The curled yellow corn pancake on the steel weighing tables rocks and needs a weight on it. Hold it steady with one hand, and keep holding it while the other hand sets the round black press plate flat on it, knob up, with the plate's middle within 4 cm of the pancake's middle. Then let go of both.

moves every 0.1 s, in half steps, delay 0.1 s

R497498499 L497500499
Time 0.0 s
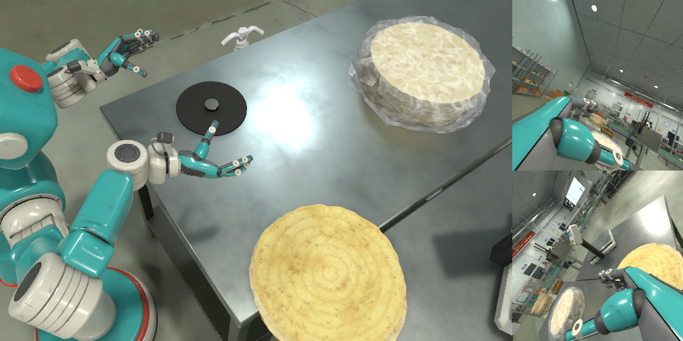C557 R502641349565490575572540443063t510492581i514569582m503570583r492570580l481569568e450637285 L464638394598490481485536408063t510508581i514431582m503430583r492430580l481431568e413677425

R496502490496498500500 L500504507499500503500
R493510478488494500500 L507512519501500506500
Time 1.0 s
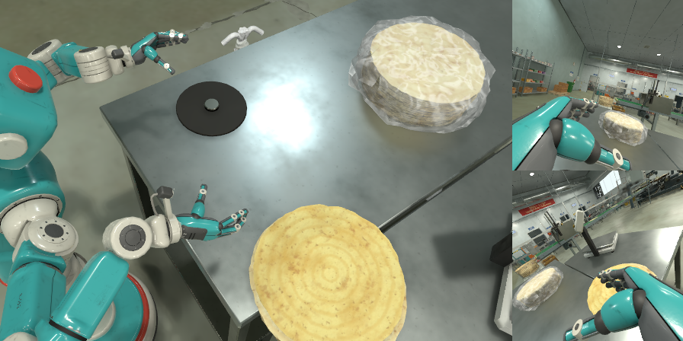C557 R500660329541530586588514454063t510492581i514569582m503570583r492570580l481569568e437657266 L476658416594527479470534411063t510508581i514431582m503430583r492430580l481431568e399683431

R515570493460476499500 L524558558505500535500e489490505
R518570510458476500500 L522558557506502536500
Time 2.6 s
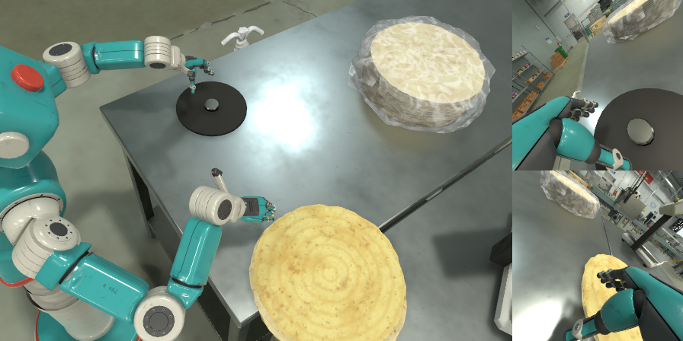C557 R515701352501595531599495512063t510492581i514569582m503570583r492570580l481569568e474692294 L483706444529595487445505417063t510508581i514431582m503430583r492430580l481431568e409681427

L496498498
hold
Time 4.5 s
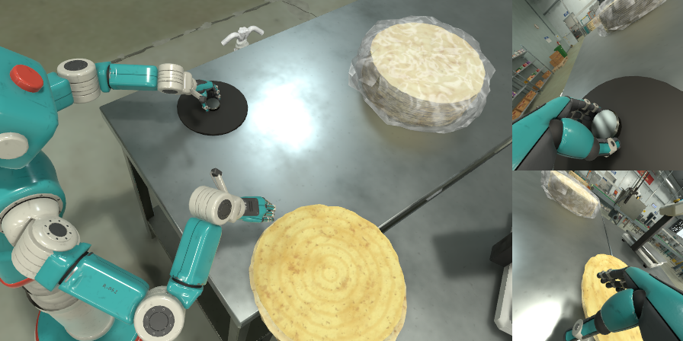C557 R515701352501595531599495512063t510492581i514569582m503570583r492570580l481569568e475692294 L489721439529595487446505416036t511488583i514442584m503442583r492437580l481436570e415688422

Lt499519498i500493498
Lt498517497i500497499
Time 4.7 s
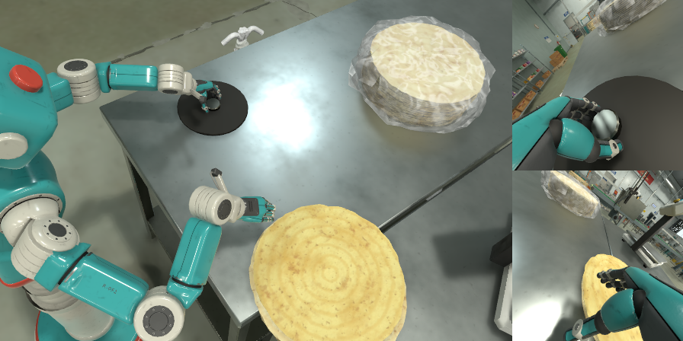C557 R515701352501595531599495512063t510492581i514569582m503570583r492570580l481569568e475692294 L489721439529595487446505416047t512495583i514438583m503438583r492437580l481436570e415688422

Lt498502499i500506500m500505500r500506500l500502501
L498500501t499494500m500505500
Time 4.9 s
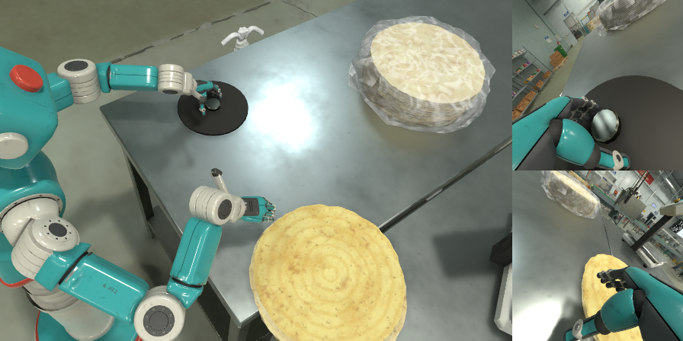C557 R515701352501595531599495512063t510492581i514569582m503570583r492570580l481569568e475692294 L489721439529595488446506416060t510506581i514436582m503437583r492437580l481436570e415688422

L500498504t500491501i500507500l500503501
Lt500492501i500506500m500505500r500506500l500504501
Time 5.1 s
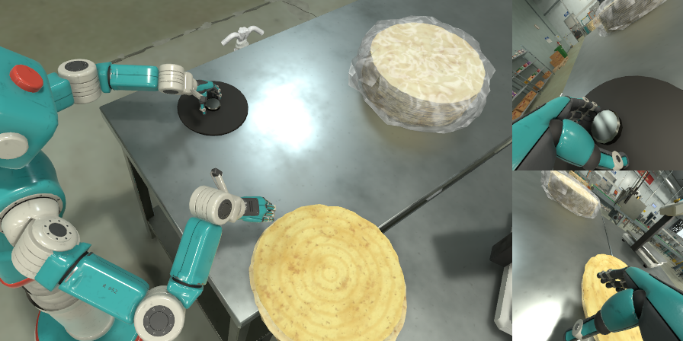C557 R515701352501595531599495512063t510492581i514569582m503570583r492570580l481569568e475692294 L490721440529595488446506416050t510502581i514442583m503441583r492440580l481438571e415688422

Lt500493500i500506500m500505500r500506500l500504501
Lt500494500i500505500m500505500l500507501
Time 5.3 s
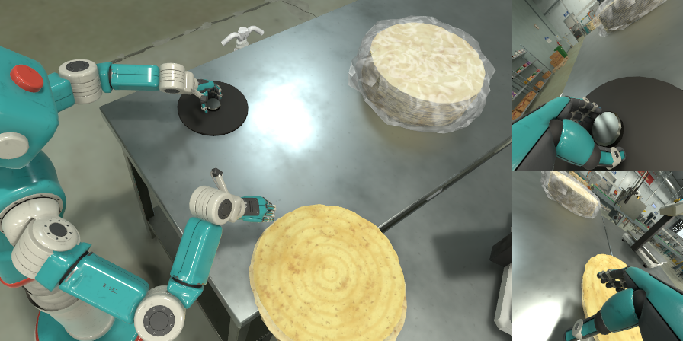C557 R515701352501595531599495512063t510492581i514569582m503570583r492570580l481569568e475692294 L490721440529595488446506416044t510498582i514445582m503443583r492443580l481441572e416688422

Lt500495500i500505500m500505500r500505500
Lt500494500i500499500m500505500r500505501l500505500
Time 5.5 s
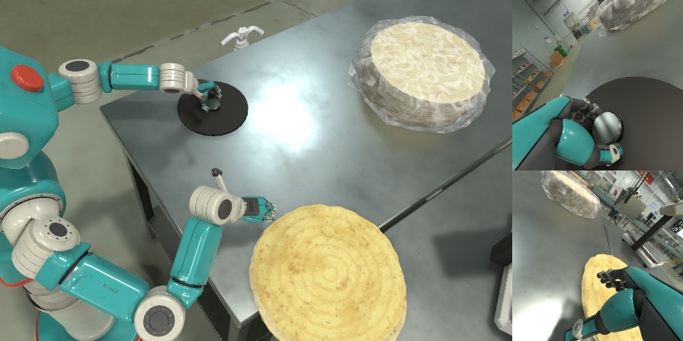C557 R515701352501595531599495512063t510492581i514569582m503570583r492570580l481569568e475692294 L490721440529595488446505416038t510495582i514447583m503446583r492445580l481444572e416688422

L496500498t500499500i500499500m500505500r500505501l500504500
Lm500505500r499505500l500504500
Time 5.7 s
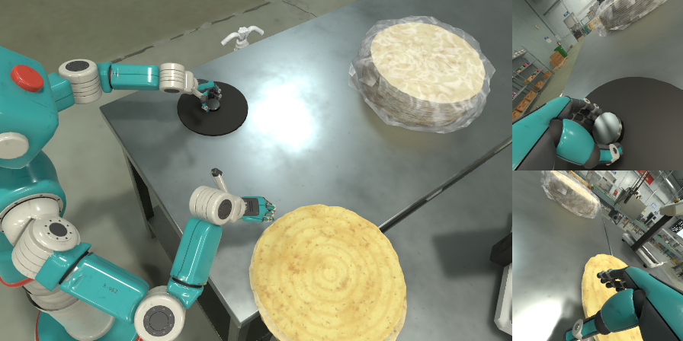C557 R515701352501595531599495512063t510492581i514569582m503570583r492570580l481569568e475692294 L490721440529595488446506416037t510495582i514447583m503450583r492447580l481449572e416688422

Lt500492500i500505500m500502500r499507500l500505500
Lt501478496i500511498m500504498
Lt503466490i499517496m500507497r500504500
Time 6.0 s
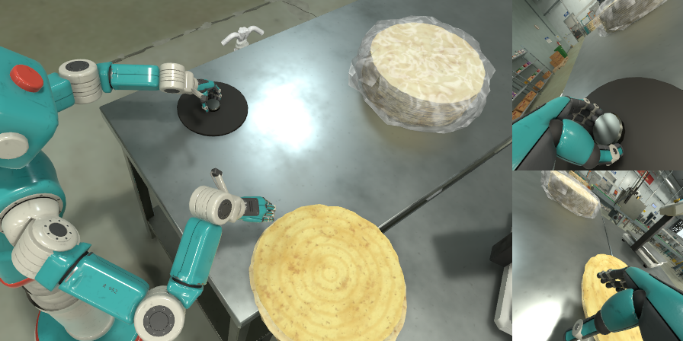C557 R515701352501595531599495512063t510492581i514569582m503570583r492570580l481569568e475692294 L490721440529595488446506416035t510494582i514449583m503450583r492449580l481452572e416688422

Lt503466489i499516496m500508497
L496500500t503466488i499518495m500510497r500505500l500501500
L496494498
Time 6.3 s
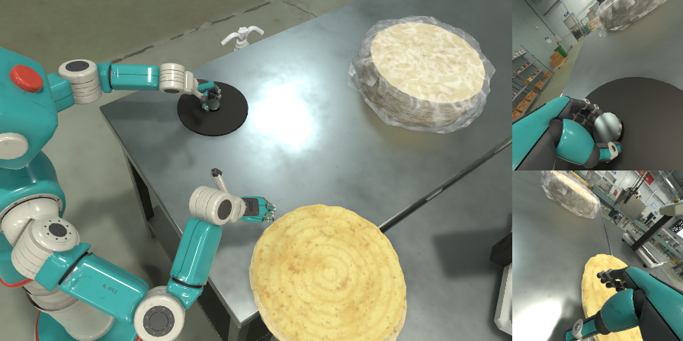C557 R515701352501595531599495512063t510492581i514569582m503570583r492570580l481569568e475692294 L490721440529595488445506416033t510492582i514449583m502450582r492450580l481453572e416688422

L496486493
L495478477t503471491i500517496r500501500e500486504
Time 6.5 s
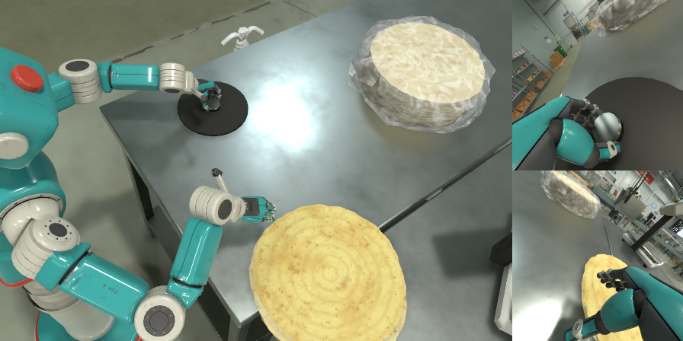C557 R515701352501595531599495512063t510492581i514569582m503570583r492570580l481569568e475692294 L490720440528595487446505416033t509491582i513448583m502449583r492454580l481453572e416688422

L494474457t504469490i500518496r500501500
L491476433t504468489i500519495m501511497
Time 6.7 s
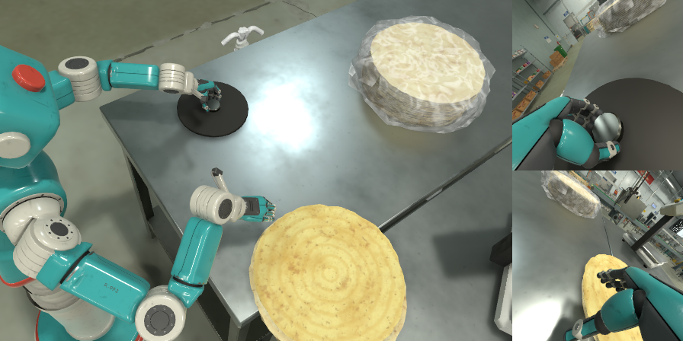C557 R515701352501595531599495512063t510492581i514569582m503570583r492570580l481569568e475692294 L490718436529595488446506416017t510481581i513456581m502451582r492454580l481454572e415686423

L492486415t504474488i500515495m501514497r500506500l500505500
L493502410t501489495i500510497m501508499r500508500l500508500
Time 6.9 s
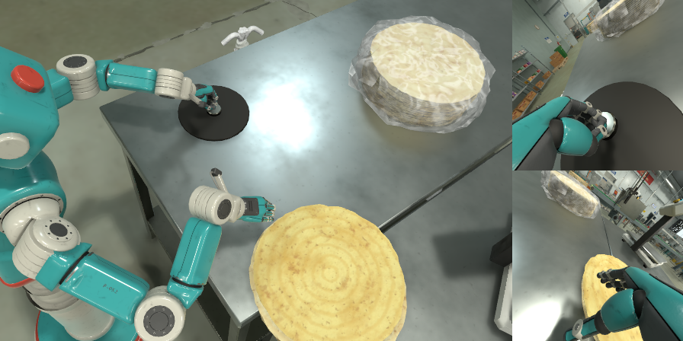C557 R515701352501595531599495512063t510492581i514569582m503570583r492570580l481569568e475692294 L489716429529595488446506416000t511466575i513462580m503459580r492455580l481454572e415686423

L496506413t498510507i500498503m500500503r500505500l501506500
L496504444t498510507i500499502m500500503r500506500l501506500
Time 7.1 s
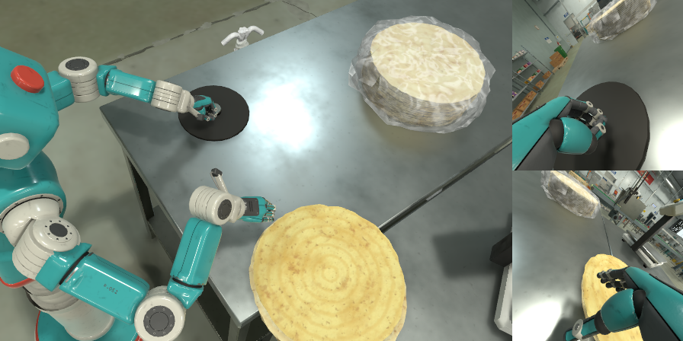C557 R515701352501595531599495512063t510492581i514569582m503570583r492570580l481569568e475692294 L489717418529595488446506416000t511466577i514462581m503464580r492461580l481460572e417687421

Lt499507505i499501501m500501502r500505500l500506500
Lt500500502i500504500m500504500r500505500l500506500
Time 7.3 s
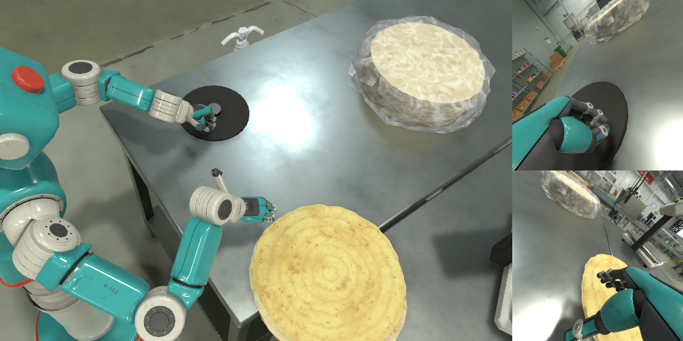C557 R515701352501595531599495512063t510492581i514569582m503570583r492570580l481569568e475692294 L489717415529595488446505416001t510473581i514461583m503462583r492462581l482462572e417688421

L496498500t500498501i500502500m500501500r500501500l500502500
L497496502t500511501i500486500m500484500r500485500l500485500
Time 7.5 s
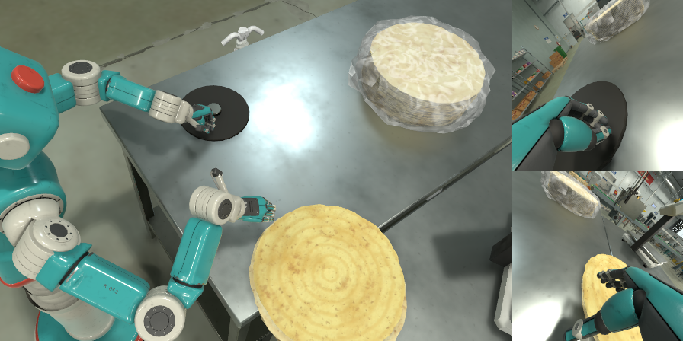C557 R515701352501595531599495512063t510492581i514569582m503570583r492570580l481569568e475692294 L489717415529595487446505416000t510473582i514463583m503465582r492466581l481466573e417688421

L498492504t500528499i500474500m500474500r499473500l500473499
L497488511501500502500t500527499r500475500l500476499
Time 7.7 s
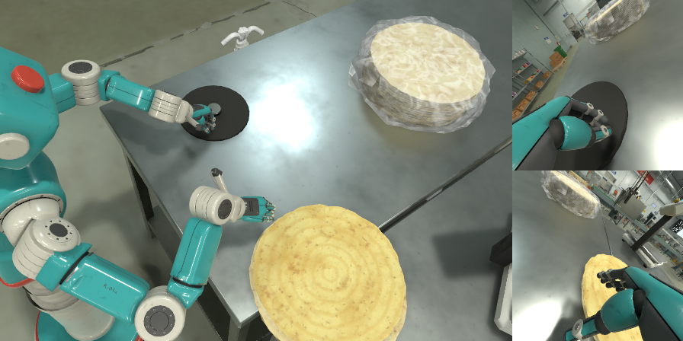C557 R515701352501595531599495512063t510492581i514569582m503570583r492570580l481569568e475692294 L489717415529595487446505416010t510477583i514457583m503458583r491459581l481458573e417688421

L497488518m500485500l501485497
L498490523501500502500r501494499l501494498
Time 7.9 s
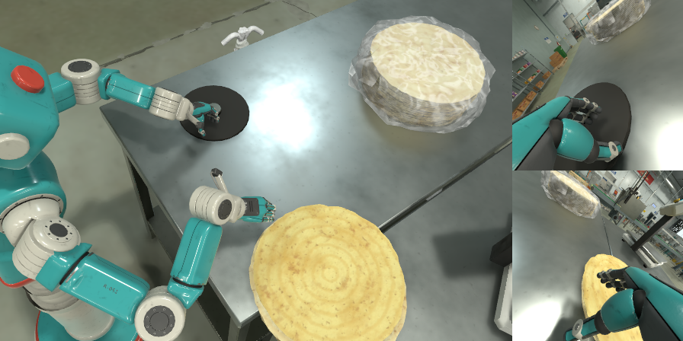C557 R515701352501595531599495512063t510492581i514569582m503570583r492570580l481569568e475692294 L489715417528595488446505416049t510498582i514439583m503440583r491439581l481440572e417687421

L497492525501500502500
L497494525502500503500
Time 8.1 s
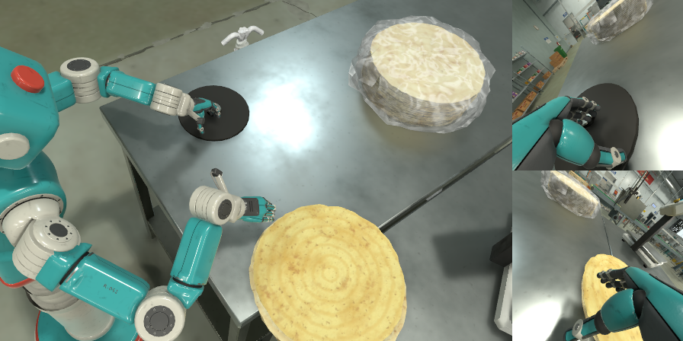C557 R515701352501595531599495512063t510492581i514569582m503570583r492570580l481569568e475692294 L489715420527596488446505416053t510500582i514438583m503438583r492438580l482437571e417686421

L497494525
L497496525503500501500
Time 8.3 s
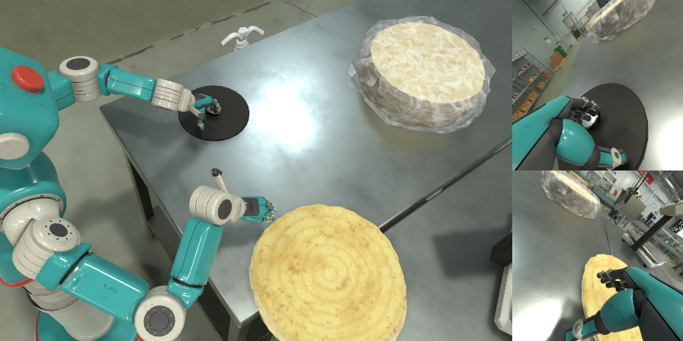C557 R515701352501595531599495512063t510492581i514569582m503570583r492570580l481569568e475692294 L489714422526596489445505416053t510501582i514438583m503438583r492437580l482437570e417686422

L498498527501500502500
L498498527501500502500
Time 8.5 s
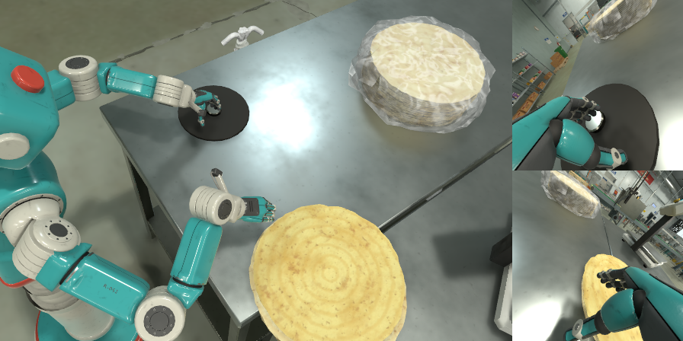C557 R515701352501595531599495512063t510492581i514569582m503570583r492570580l481569568e475692294 L490714425525596490445505416053t510501582i514438583m503438583r492437580l482437570e417685422

L497498525501500502500
L497498525502500503500
